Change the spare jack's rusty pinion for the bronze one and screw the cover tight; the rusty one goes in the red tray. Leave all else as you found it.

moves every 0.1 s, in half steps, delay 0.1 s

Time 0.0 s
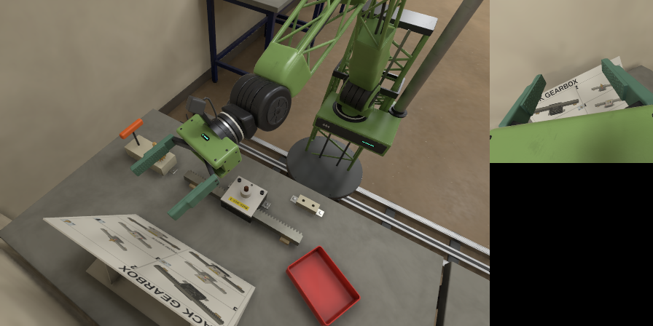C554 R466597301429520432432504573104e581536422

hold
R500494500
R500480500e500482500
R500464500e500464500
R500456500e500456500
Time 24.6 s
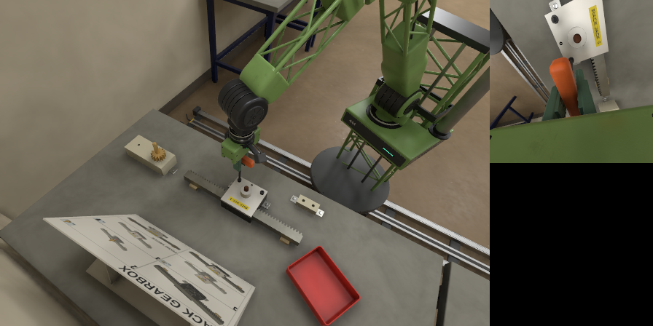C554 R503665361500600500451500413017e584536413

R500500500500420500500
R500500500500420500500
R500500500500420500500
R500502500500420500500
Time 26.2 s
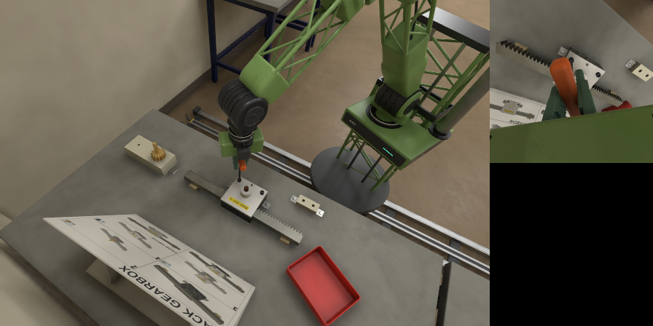C554 R503664361501600500593499536017e583536413

R500502500500420502500
R500502500500420502500
R498502500500420500500
R498502500500420500500
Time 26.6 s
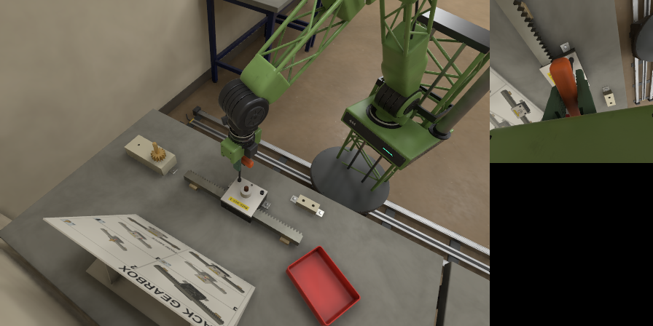C554 R503664361500600500562500579017e584536413

R498502500500420500500
R500502500500420502500
R500502500500422502500
R500502500500426500500
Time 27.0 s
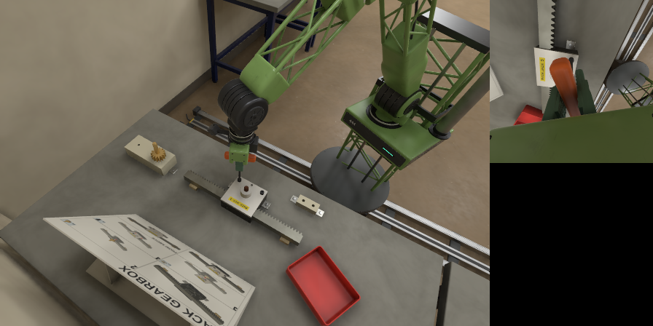C554 R503664361500600500498500600017e584536413

R498502500500438500500
R498498500500456500500
R500490500500484500500
R500484500500514500500
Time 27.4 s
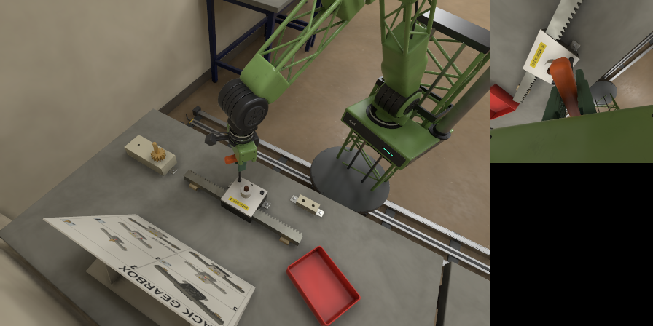C554 R503664361500600500466500594017e584536413

R500486500499546502500
R500496500500570502500
R500502500500578500500
R500500500500578500500
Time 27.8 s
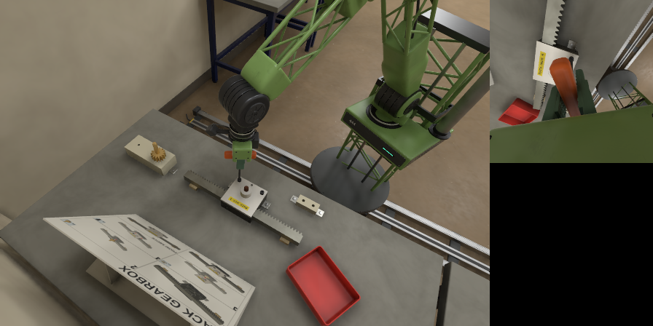C554 R503662361499600500511500599017e585535413

R500500500500578500500
R500500498500578500500
R500500500500578498500
R500500500500578498500
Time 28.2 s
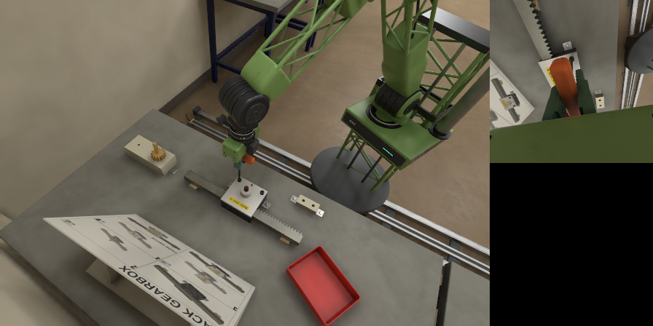C554 R503662361500600500565500576017e585535413

R500500500500578500500
R500500500500578500500
R500500500500580500500
R500500500500582500500
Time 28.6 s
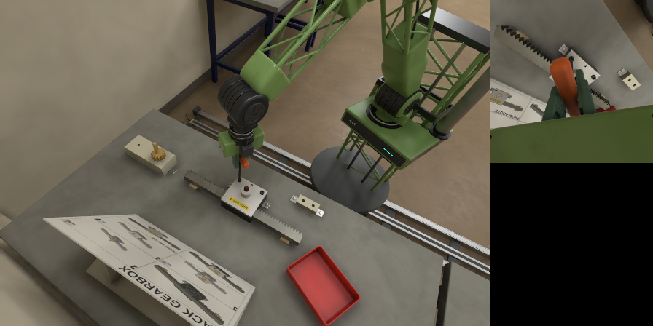C554 R503662361500600500595500532017e584535413

R500498500500582500500
R500498500500580500500
R500500500500580500500
R500500500500582500500
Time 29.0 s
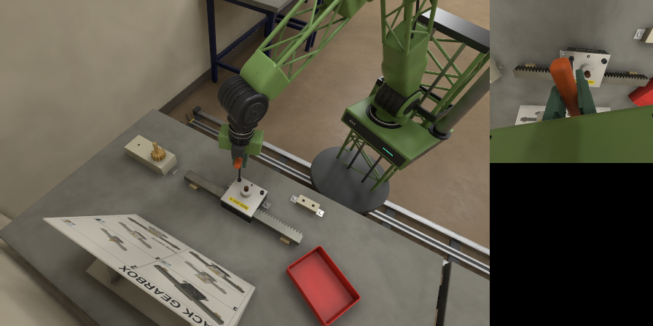C554 R503662361500600500596500471017e584535413

R500500500500582500500
R500500500500582500500
R500500500500582500500
R500500500500582500500
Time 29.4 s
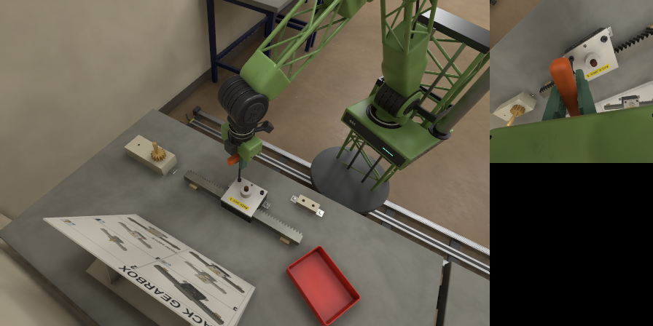C554 R503662361500600500554500416017e584535413

R500500500500582500500
R500500500500580500500
R500500500500578500500
R500500500500578500500
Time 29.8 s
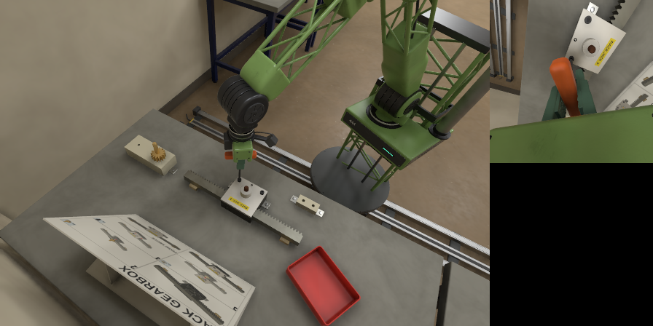C554 R503662361500600500495500400017e584535413

R500500500498580500500
R500498500498580500500
R500498500500578500500
R500500500500578500500
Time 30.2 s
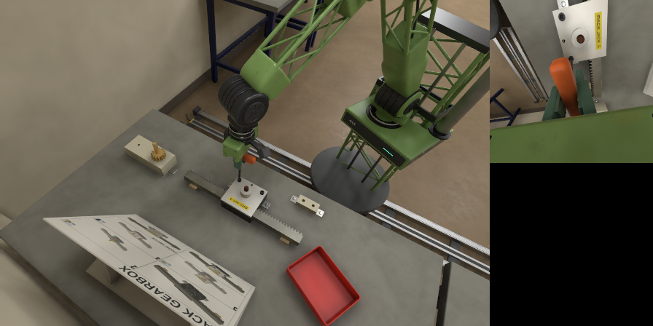C554 R503662361500600499439500421017e585535413

R500500500500578500500
R500500500500578500500
R500500500500578500500
R500500500500578500500
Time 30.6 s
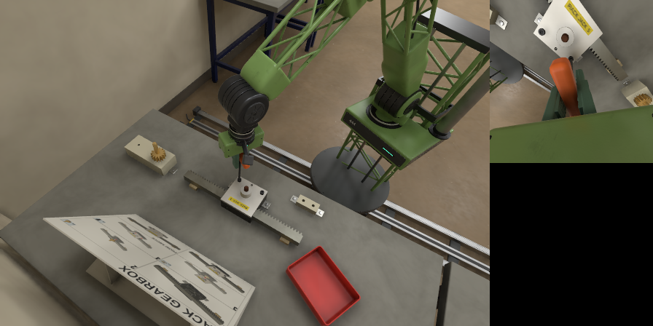C554 R503662361500600500405500469017e585535413

R500498500500580500500
R500500500500580500500
R500504500500560500500
R500510500500528500500
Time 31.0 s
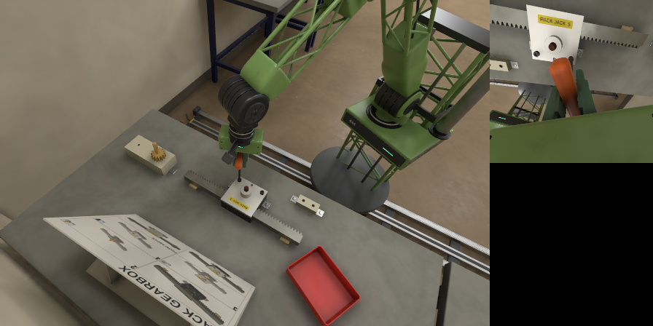C554 R503662361499600500402500520017e585535413

R500512500
R500508500
R500506500
hold
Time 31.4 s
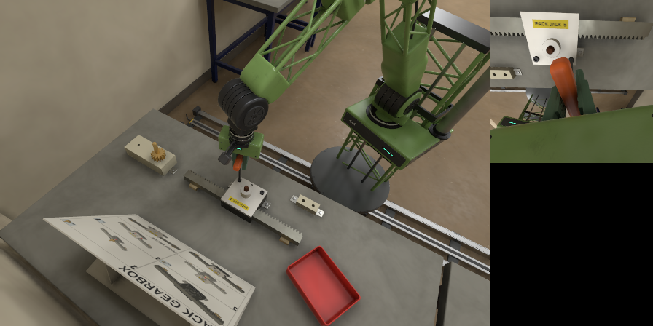C554 R503664361500600500404500527017e584536413

hold
R500500500500466500500
R500500500500432500500
R498500500500420500500
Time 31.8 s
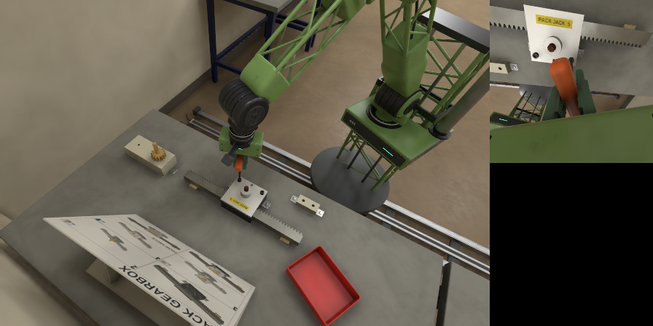C554 R503664361500600500400500502017e584536413

R498500500500420500500
R500500500500420500500
R500500500500420502500
R500500500500420500500
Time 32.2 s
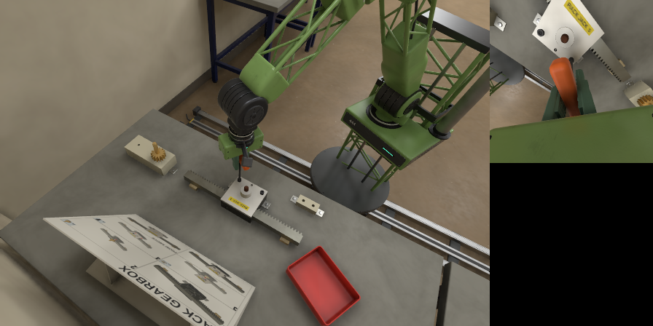C554 R503664361500600500417500443017e584536413

R498500500500420500500
R500500500500420500500
R500500500500420502500
R500500500500420500500
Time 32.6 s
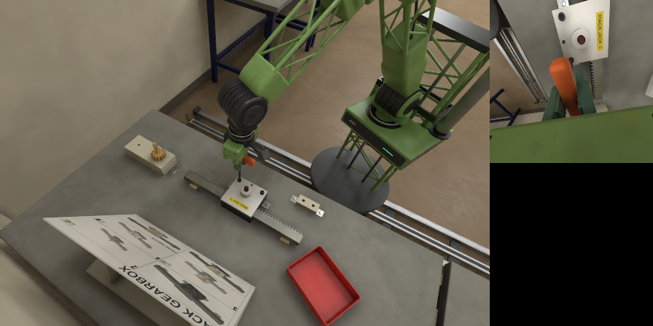C554 R503664361500600500458500409017e584536413

R500500500500422500500
R500500500500422500500
R500500500500420502500
R500500500500420500500
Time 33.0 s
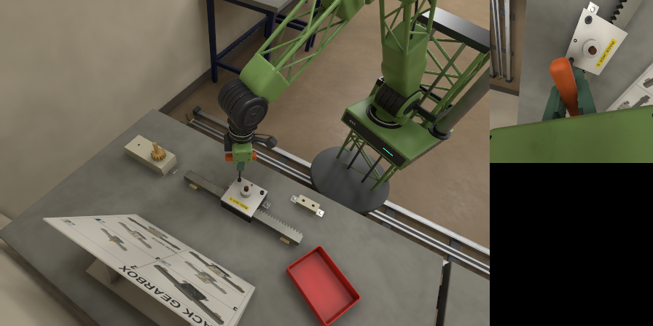C554 R503664361500600500525500403017e584536413

R500500500500420500500
R498500500500420500500
R500500500500420500500
R500500500500420500500
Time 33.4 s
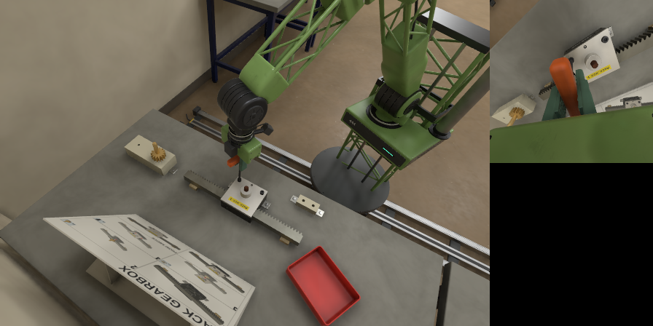C554 R503664361501600500576499435017e583536413

R500500500500420502500
R500500500500422502500
R500500500500422500500
R498500500500420500500
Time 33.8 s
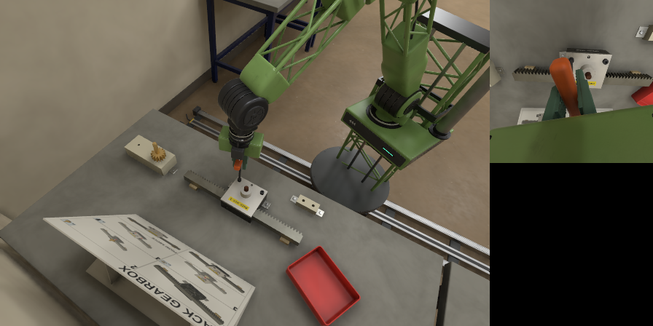C554 R503664361500600500599500483017e584536413

R498500500500420500500
R500500500500420502500
R500500500500420502500
R500500500500420502500
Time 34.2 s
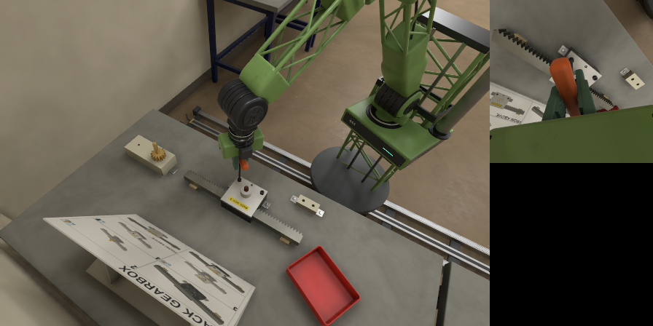C554 R503664361500600500587500550017e584536413

R498500500500420500500
R498500500500420500500
R500500500500420502500
R500500500500420502500
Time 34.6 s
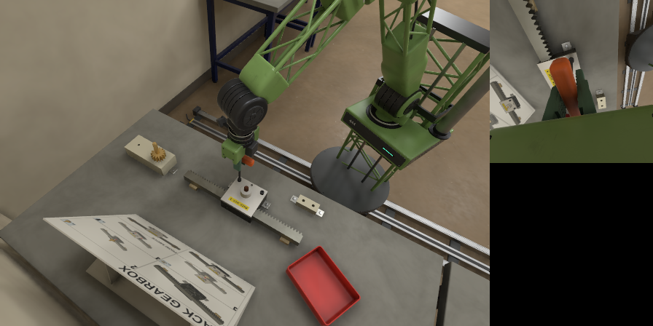C554 R503664361500600500542500591017e584536413

R498500500500420500500
R498500500500420500500
R500500500500426502500
R500500500500438502500
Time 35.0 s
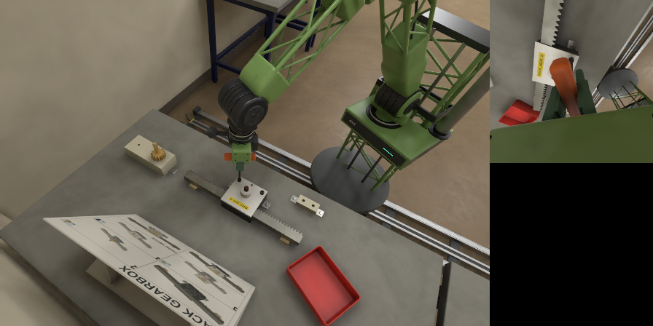C554 R503664361500600500484500599017e584536413

R498498500500456500500
R498490500500484500500
R500484500500514500500
R500486500500548502500
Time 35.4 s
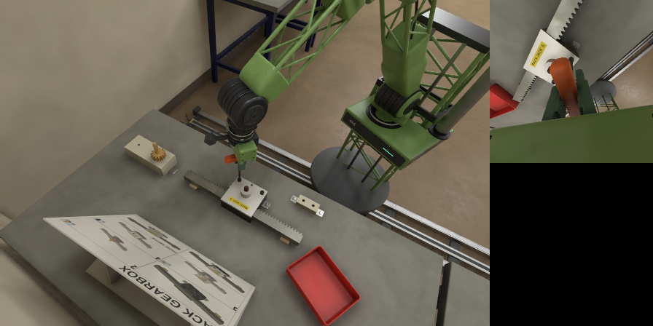C554 R503663361500600500467500595017e584536413

R500496500500570502500
R500502500500576500500
R500500500500578500500
R500500500500578500500
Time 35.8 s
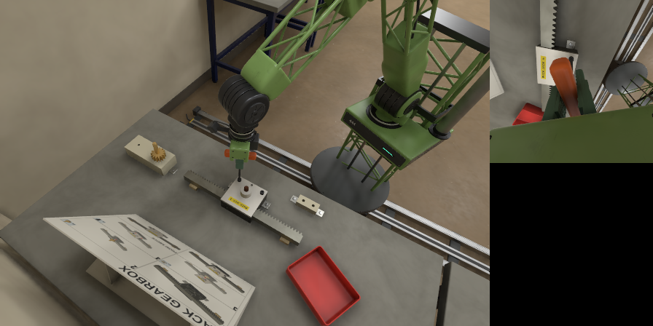C554 R503662361500600500518500598017e585535413

R500500500500578500500
R500500500500578500500
R500500500500578500500
R500500500500580500500
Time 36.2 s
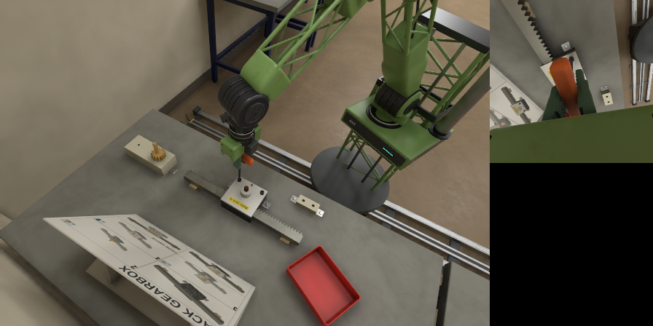C554 R503662361500600501576500565017e585535413

R500500500500580500500
R500500500500578500500
R500498500500580500500
R500498500500582500500
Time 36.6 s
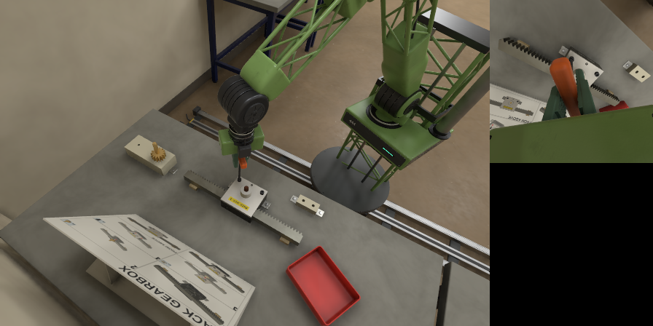C554 R503662361500600501600500509017e585535413

R500500500500582500500
R500500500500582500500
R500500500500582500500
R500500500500580500500
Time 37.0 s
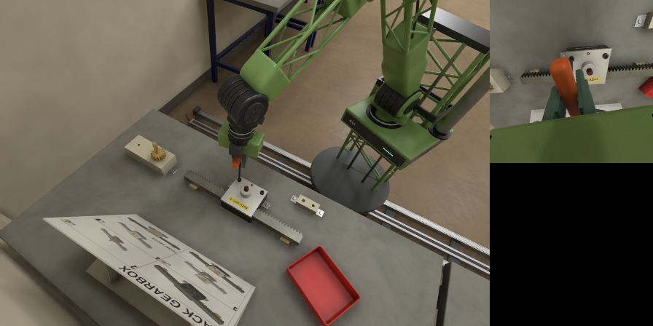C554 R503662361500600500590500456017e585535413

R500500500500580500500
R500500500500582500500
R500500500498582500500
R500500500498582500500
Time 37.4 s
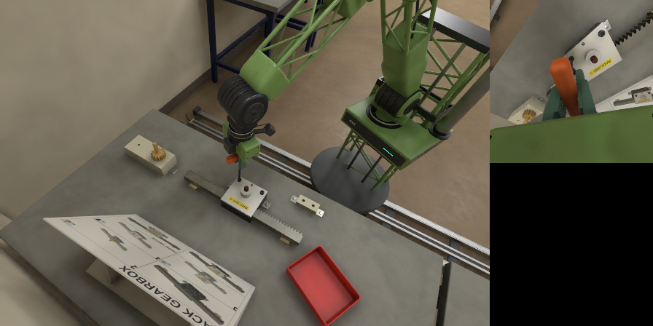C554 R503662361500600500540500408017e584535413

R500498500500580500500
R500500500500578500500
R500500500500578500500
R500500500500580500500
